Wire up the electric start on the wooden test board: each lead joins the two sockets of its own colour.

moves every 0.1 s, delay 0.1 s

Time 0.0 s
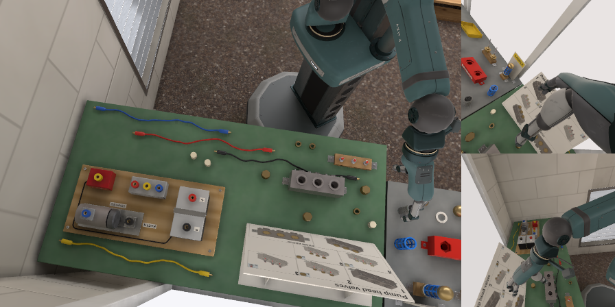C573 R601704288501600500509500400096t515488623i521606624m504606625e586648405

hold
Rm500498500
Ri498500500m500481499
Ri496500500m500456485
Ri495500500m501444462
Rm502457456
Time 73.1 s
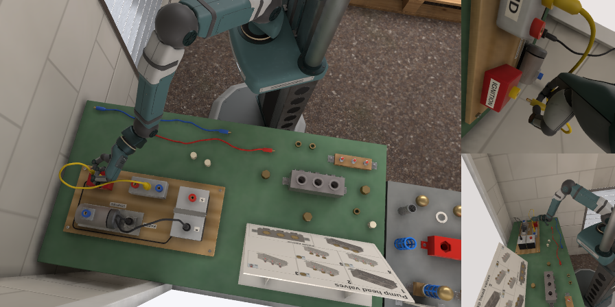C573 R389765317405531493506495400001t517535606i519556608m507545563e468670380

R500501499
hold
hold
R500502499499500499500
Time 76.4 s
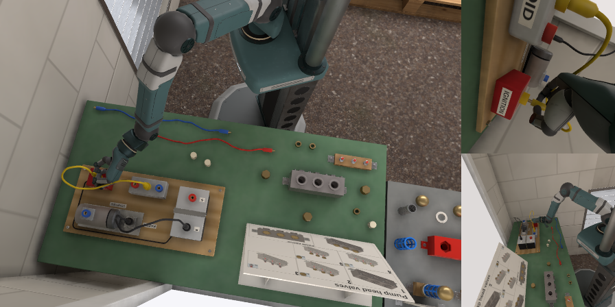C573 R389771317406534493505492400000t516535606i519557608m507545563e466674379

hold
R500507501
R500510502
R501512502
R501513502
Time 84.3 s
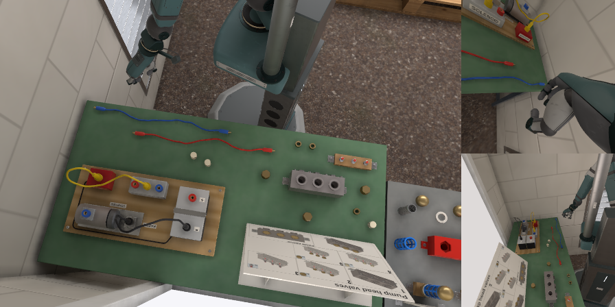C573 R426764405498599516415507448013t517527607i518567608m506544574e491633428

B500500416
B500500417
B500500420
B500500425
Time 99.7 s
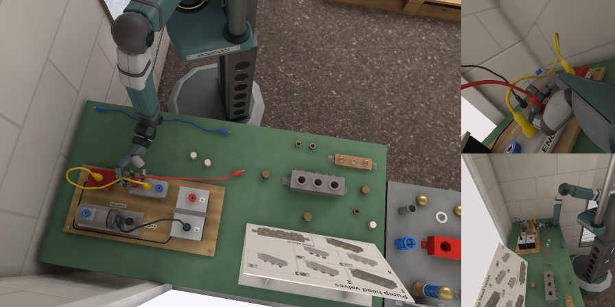C573 R422775309530520407405499469001t518535606i519557608m506546562e440682385

hold
R500500501t502518490i503482489
Rt501507497i501492497
R500501501t500499500i500501500
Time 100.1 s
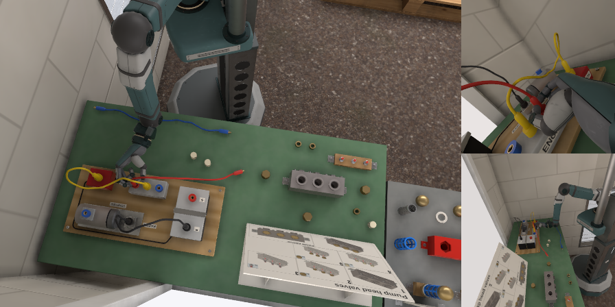C573 R422775309530520407405499469001t518535606i519557608m506546562e440682385

R500501502t500497501i500503500
R500500507t500495501i500504499
R499498515500501500500t499491500i499511499m500499505
R501494525t499493501i498511498m500498507
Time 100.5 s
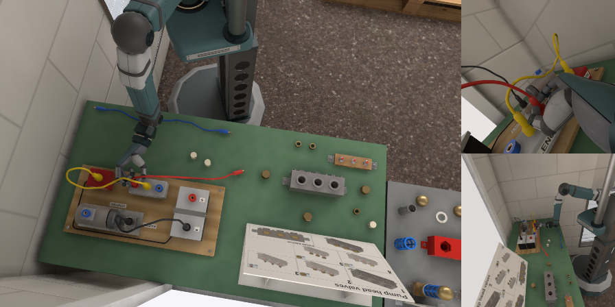C573 R422775310530520407405499469006t518532607i519560609m506546562e439682385

R504492531500501500500t500496500i499507499m500499508
R506493531i499501500m500499507
R507494527t500500499i500498500m500500505
R505496516499500500500
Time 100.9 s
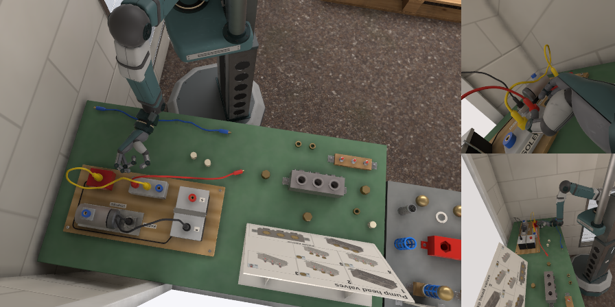C573 R423773322528520406404499471016t517526607i517570608m506544571e439677387

Rm500500502
hold
hold
R514500502502497504500
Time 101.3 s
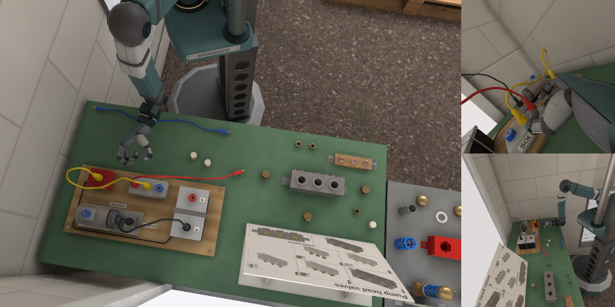C573 R425772326528519406404499471015t517526606i517568607m506543574e439676387

R527501505504494508500t500503499i500497499m500500499
R536501506506491513500t500500501i499500500m499500500
R539500506508490516500t500503499i500497499m500500499
R542499506509488519500t500500501i500500501m500500501
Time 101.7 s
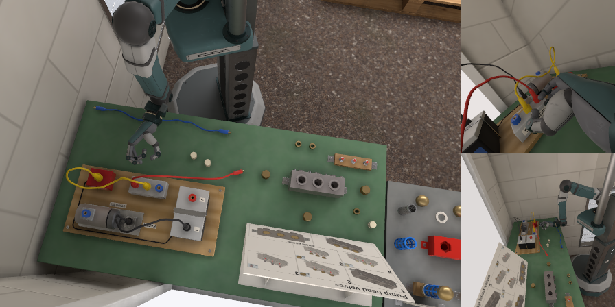C573 R434772327532528410407491464013t517527606i517567607m506543574e443675387

R544500507510486521500
R546500506511485523500
R546500506512483524500
R546500506512482525500
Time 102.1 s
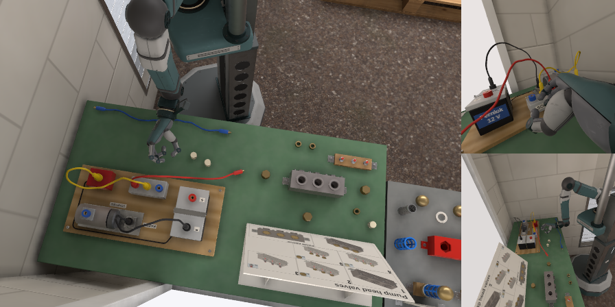C573 R451773330537551422422472445013t517527607i517567608m506543575e453668388

R546501506512481524500
R546501505513480523500
R545501505513480523500
R545501505513479522500
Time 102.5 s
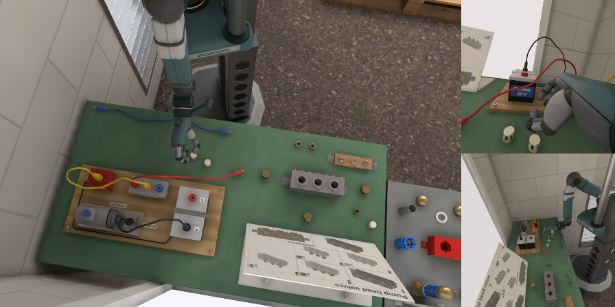C573 R470775332532576444452462421013t517527607i517567608m506543575e464659392

R546502504513478521500
R547502502513478519500
R546503499513478518500
R542504494512480516500
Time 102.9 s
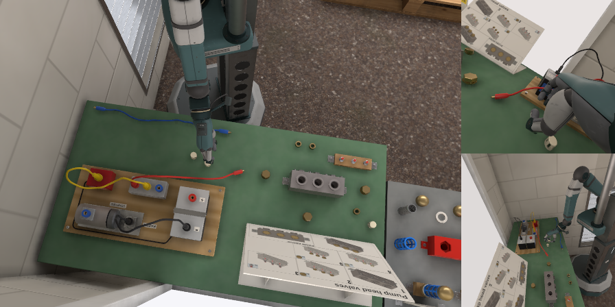C573 R488776334520593469490470405013t517527607i517567608m506543575e474651399

R537506487512482515500
R522510478511486513500
R506515471511491511500
R496519476509495508500
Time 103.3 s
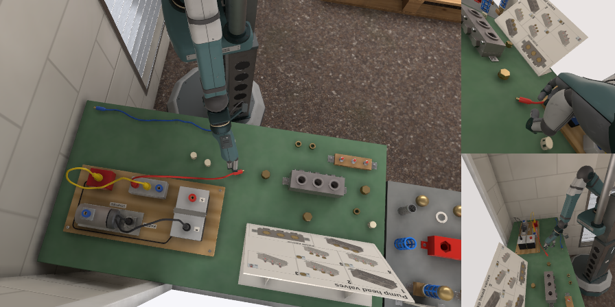C573 R501779329504599489520489403013t517527607i517567608m506543575e480651400

R495519486506497505500
R497513495502498503500
hold
hold
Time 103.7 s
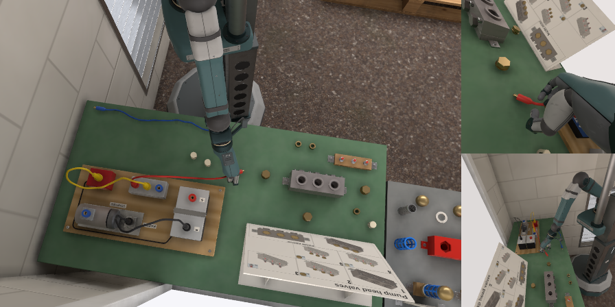C573 R499787322496600499526500403013t517527607i517567608m506543575e481658394

hold
hold
R507502501500499500500
R513505501500497500500
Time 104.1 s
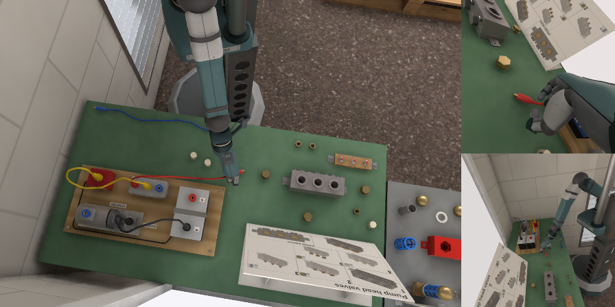C573 R499787322496600499526500404013t517527607i517567608m506543575e481658394

R515510501500496501500
R513512501500496501500
R507512501
R503510501
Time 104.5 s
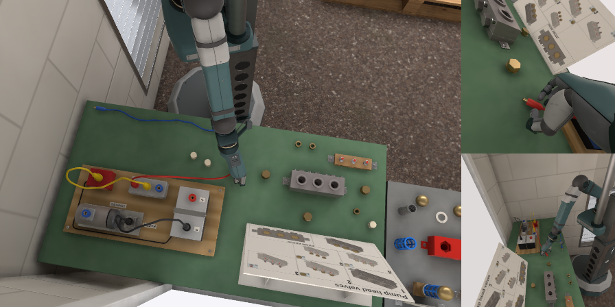C573 R504791322495600499531500405013t517527607i517567608m506543575e484661393

R501507501
hold
hold
hold
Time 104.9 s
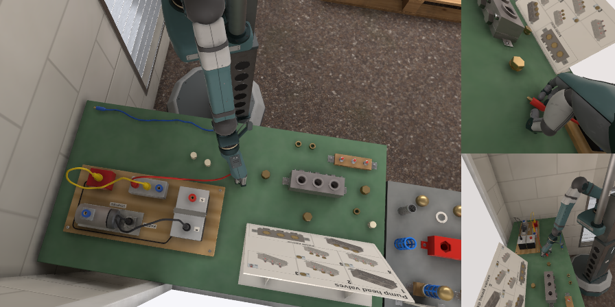C573 R505793323495600499532500405013t517527607i517567608m506543575e484664391

Rt501505500i501495500
hold
Ri500495500
Ri500495500
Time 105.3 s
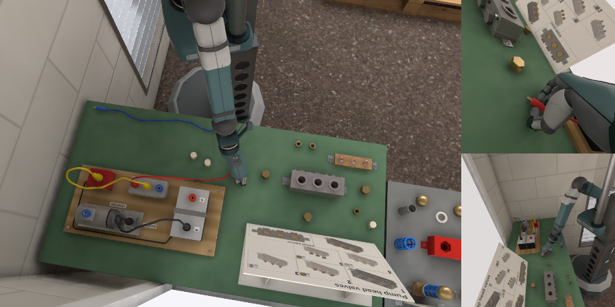C573 R505793323495600499532500405007t518531607i518563608m506543575e484664391

Ri500495500
Rt500502500i501494500
Ri501497500
Rt500505496i501494496m500500499
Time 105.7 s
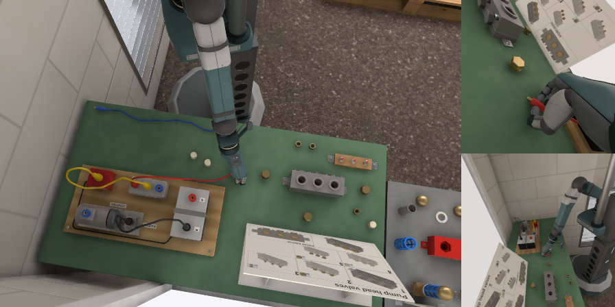C573 R505793322495600499532500405003t518532607i518558609m506543575e484663391

Rt501514492i502487491m500500497
Rt502521487i504481486
R500498500m500500497
R500495500t504520489i499482488m500500497
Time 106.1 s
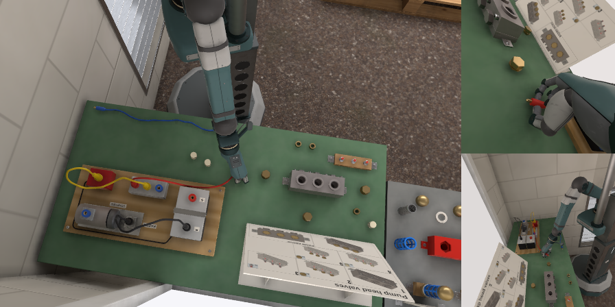C573 R505793323495600499532500405000t516535605i522556607m506543572e484664391

R500491500i502481488m500500497
R500487501t505520489m500500497
R500484501m500500497
R500481501
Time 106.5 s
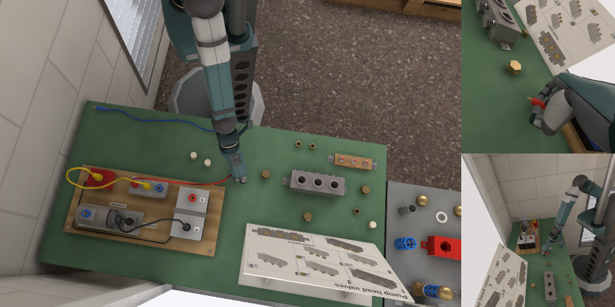C573 R505789323495600499532500405000t516535605i519556608m506544568e484661393

R500483500i504480486m500500497
R500490500
hold
Rm500501498
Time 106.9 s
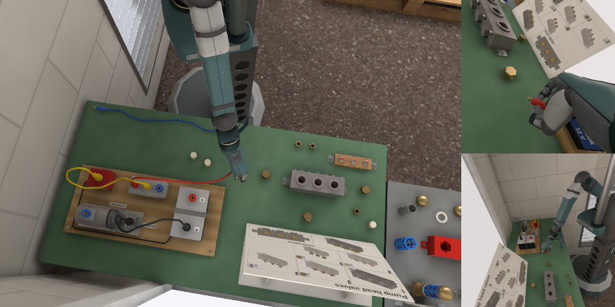C573 R505784323495600499532500405000t517535605i519556608m506544565e483657396

hold
R498497497499499500500
R494489491496498502500
R489483483492495504500
R486482477487492506500
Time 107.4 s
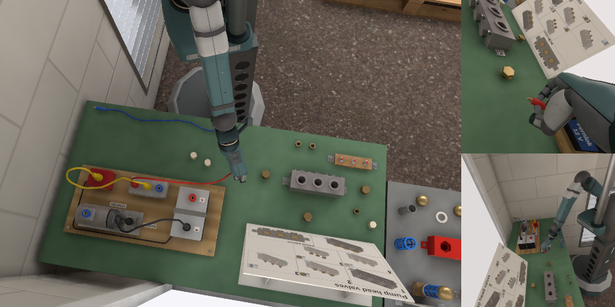C573 R504782321494600496533499406000t517535605i519556608m506545563e482656396

R484483475484491508500
R484483474482489511500
R484480476480488513500
R484478478479488516500
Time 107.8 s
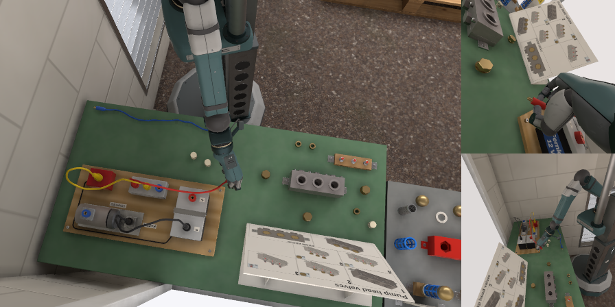C573 R497774310483595474546484413000t517535605i519556608m506545563e479655397

R483476481478488518500
R481476484477489519500
R478478488477491520500
R474479492477494521500
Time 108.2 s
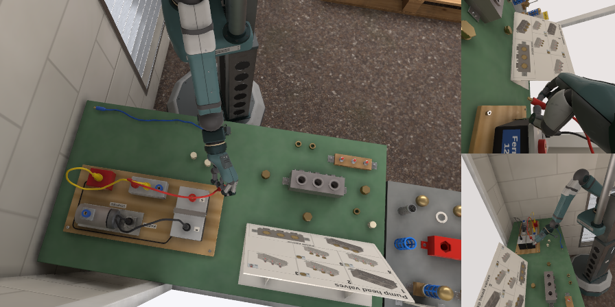C573 R489764301468576443565474429000t517535605i519556608m506545563e477655397

R472481495478496521500t505519489
R471484496480498521500
R471487496482500519500
R471491494484502517500
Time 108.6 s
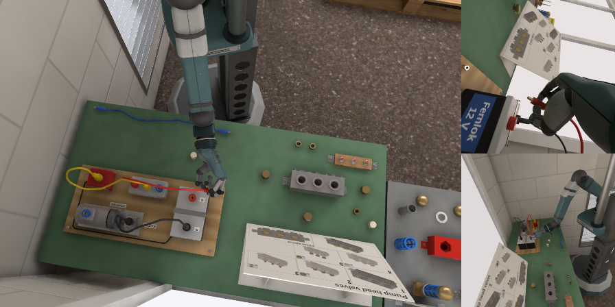C573 R478754298454543422578477441000t518535605i519556608m506545563e474656395

R476497493487502515500
R485507493491502511500
R493512495495501507500
hold
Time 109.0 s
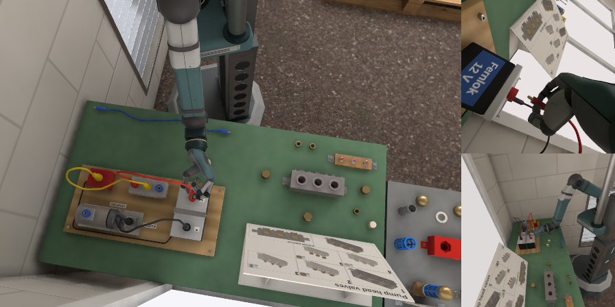C573 R469752295446519418581484443000t519535605i519556608m506545563e470663390

R499502499499500501500
hold
hold
R500501499502500504500
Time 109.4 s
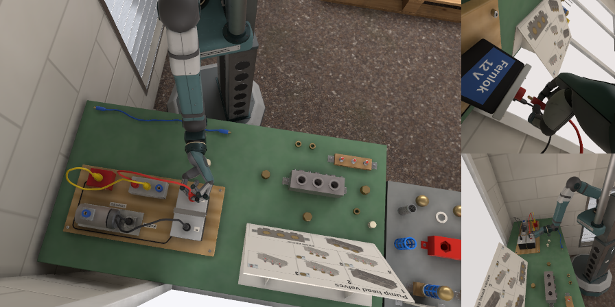C573 R467754294445514418581486443000t519535605i519556608m506545563e470666388

R500503499503500507500
R500504499502500506500
R500504499
R500505500
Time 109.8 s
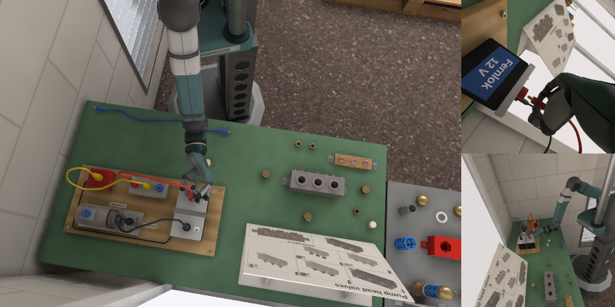C573 R467755294444512418582493443000t519535605i519556608m506545563e470666388

R500506501
R500506501
R501506500
Rt504519490i505480485
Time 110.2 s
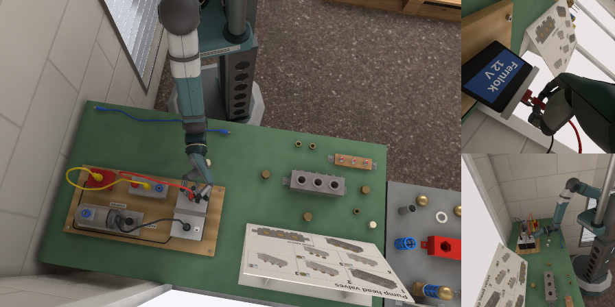C573 R467757294444512418582493443000t518535605i519556608m506545563e470667387

hold
R500502500
R500502499500500500500
hold
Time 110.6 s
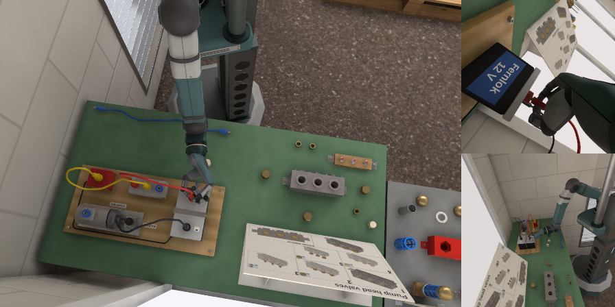C573 R467758294444512418582493443000t518535605i519556607m506545563e471668387

R499504500
R499507500
R499510500
R499512500
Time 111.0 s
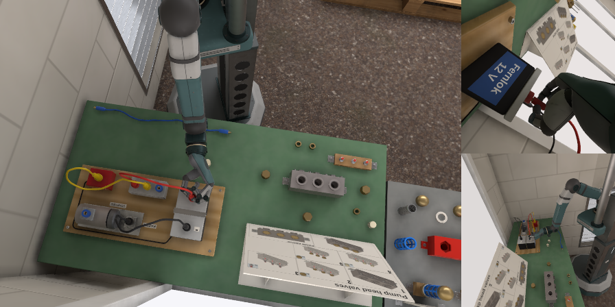C573 R467759294444512418582493443000t518536605i519556607m506545563e470668386

R500510500
hold
Rt503519489i504480486
hold
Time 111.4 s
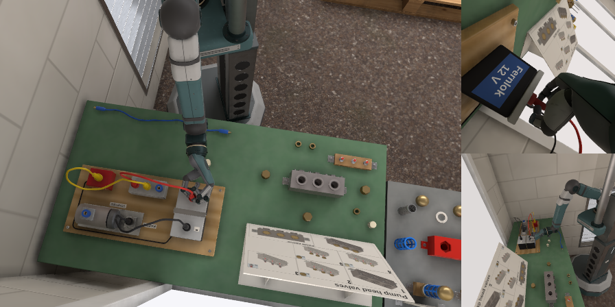C573 R467760294444512418582492443000t516536604i519556607m506545563e471670386

hold
R499505500
R499502500
R499500500
R499498500
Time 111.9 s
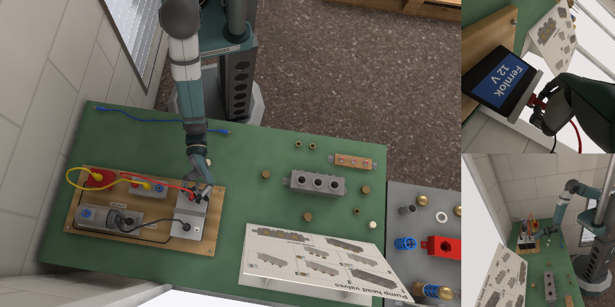C573 R467760294444513418582493443000t517536604i519557608m506545563e471669386

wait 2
Rt502516491i503482488
R500500500t501507497i501492496
Rt500499500i500500501
R500500501t500497501i500502500
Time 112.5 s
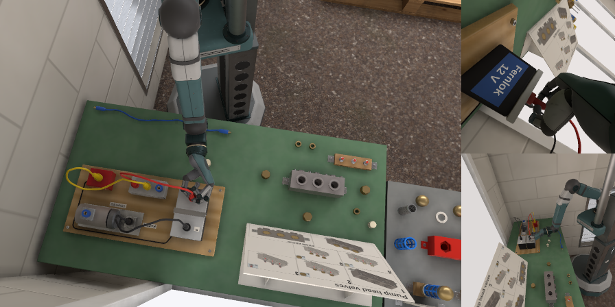C573 R467759294444512418582493443000t517536605i519557608m506545563e470669386

R502499506t500495501i500504499
R504497514500499500500t499491500i499510499m500499504
R504495525t499490501i498511499m500500506
R503493532500499500500t500495501i498508499m500500506
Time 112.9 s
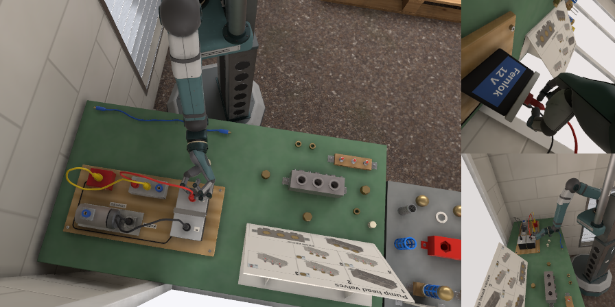C573 R468759298445512417583493444011t517528605i518565608m506544565e471667387

R501493532i499502500m500500506
R499493527i500498500m500499505
R499496517500500500500t500501500
Rm500500502
